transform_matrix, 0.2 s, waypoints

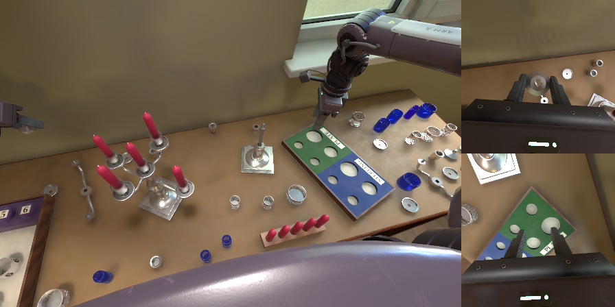R 524 -398 919, 1 4 -100, 90 -43 -1, 46. L 596 393 1029, 49 -10 -87, -21 -98 0, 42. Base. Camera 126 -16 1440, 54 -13 -83, -23 -97 0
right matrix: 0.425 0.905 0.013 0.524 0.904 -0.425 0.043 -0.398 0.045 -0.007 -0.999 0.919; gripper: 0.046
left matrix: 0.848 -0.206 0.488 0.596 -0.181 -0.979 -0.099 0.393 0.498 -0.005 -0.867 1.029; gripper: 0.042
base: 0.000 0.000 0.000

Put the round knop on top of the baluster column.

right matrix: 0.393 0.919 -0.003 0.542 0.919 -0.393 0.002 -0.401 0.001 -0.003 -1.000 0.922
left matrix: 0.838 -0.254 0.483 0.598 -0.222 -0.967 -0.123 0.337 0.499 -0.004 -0.867 1.059; gripper: 0.034
